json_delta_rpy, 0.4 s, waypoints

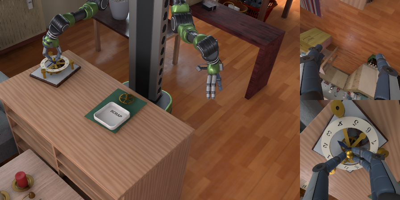R 537 -288 901, -2 0 -100, -70 71 1, 11, tips 0 -17 144, 12 12 146, -12 12 146. L 532 686 1057, 33 34 -88, -94 6 -33, 126, tips 0 75 145, 12 -74 147, -12 -74 147. Base. Camera 1766 920 2073, -68 -31 -67, -46 89 4

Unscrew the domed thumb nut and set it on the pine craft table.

{"right": {"position": {"x": 1.3, "y": 0.8, "z": 1.6}, "rotation": {"roll": -0.3, "pitch": -1.1, "yaw": 26.2}, "grip": 0.00, "thumb": {"thumb_x": 0.0, "thumb_y": 13.8, "thumb_z": -5.9}, "index": {"index_x": 0.0, "index_y": -11.0, "index_z": -4.0}, "middle": {"middle_x": 0.0, "middle_y": -9.7, "middle_z": -4.0}}, "left": {"position": {"x": -0.1, "y": 0.1, "z": 0.0}, "rotation": {"roll": -0.1, "pitch": 0.0, "yaw": 0.0}}, "base": {"forward": 0.0, "left": 0.1, "turn_left": 0.0}}
